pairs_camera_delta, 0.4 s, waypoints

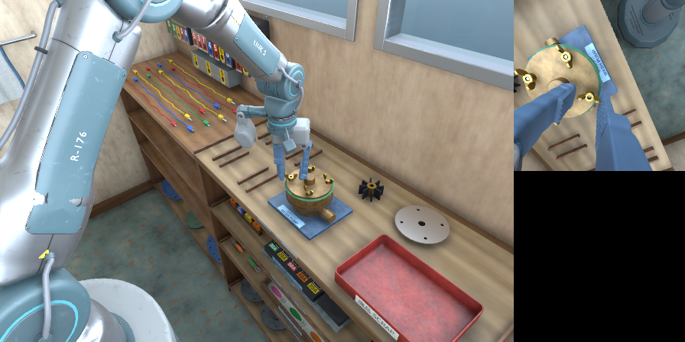R 69 5 853, 8 77 64, -98 -4 18, 36. Base. Camera 676, -8 -77 -64

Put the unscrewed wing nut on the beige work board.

position x=+1 y=+2 z=+1 rotation rx=+0.0 ry=+0.0 rz=+0.2 grip=-11 | base forward=+0 left=+0 turn_left=+0.0
